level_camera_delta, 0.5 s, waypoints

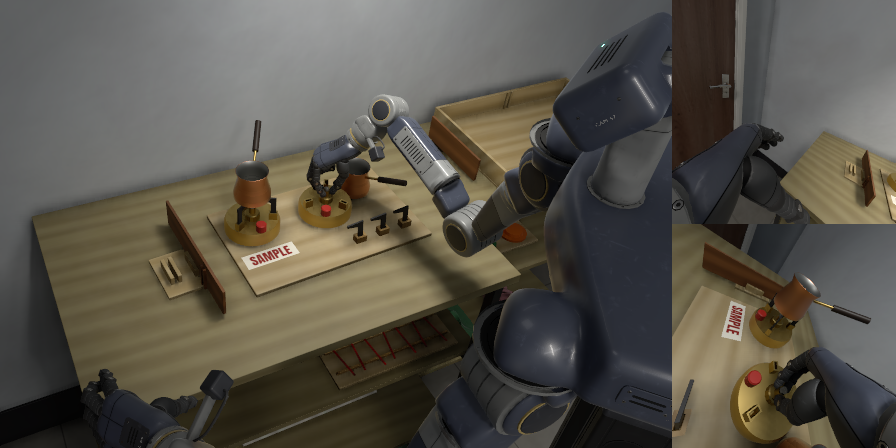R 59 976 1204, 0 100 1, -100 0 -2, 6, tips 14 37 123, 24 57 125, 7 59 124, -10 42 56, -22 41 51. L -188 783 524, -4 62 78, 97 20 -11, 96, tips 15 12 123, 21 -106 124, 4 -106 125, -13 -107 122, -28 -104 102. Base. Camera 1052, 5 67 74, 100 -8 0

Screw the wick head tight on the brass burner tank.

R501506498500625500494t504509497i498494498m499494498r500500500l500501500 L500500500500500500500 B500500500
